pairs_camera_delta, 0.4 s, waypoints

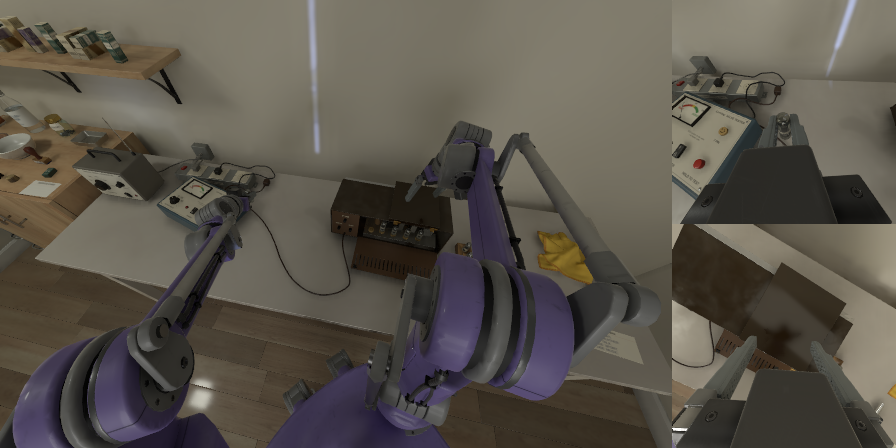R 265 -87 717, -5 36 93, 98 -16 11, 80. L -298 -102 808, 1 -34 94, 100 1 0, 17. Camera 790, 0 -58 -82

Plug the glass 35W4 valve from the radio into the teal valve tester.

R: position x=+0 y=+0 z=+0 | L: position x=-128 y=-27 z=+40 rotation rx=+0.2 ry=-2.0 rz=-3.4 grip=-17
